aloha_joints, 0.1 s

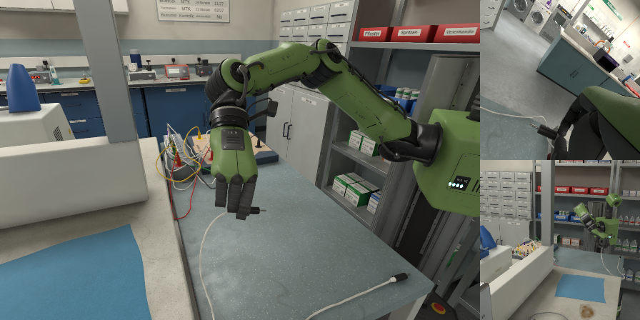R joints -28 137 64 54 113, 584 -436 159, 15 0 -99, 83 54 12, 0, tips 17 37 107, 19 52 108, 7 45 62, -10 43 56. Torso joints 459. Base. Camera 860 -301 411, -81 -39 -45, -43 90 1
[-0.484, 2.384, 1.122, 0.945, 1.971, 0.00, 0.017, 0.037, 0.107, 0.019, 0.052, 0.108, 0.007, 0.045, 0.062, -0.010, 0.043, 0.056, 0.459, 0.000, 0.000, 0.000]

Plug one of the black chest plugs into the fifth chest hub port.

[-0.483, 2.381, 1.121, 0.946, 1.969, 0.00, 0.018, 0.045, 0.103, 0.020, 0.046, 0.104, 0.007, 0.045, 0.063, -0.010, 0.043, 0.056, 0.459, 0.000, 0.000, -0.094]
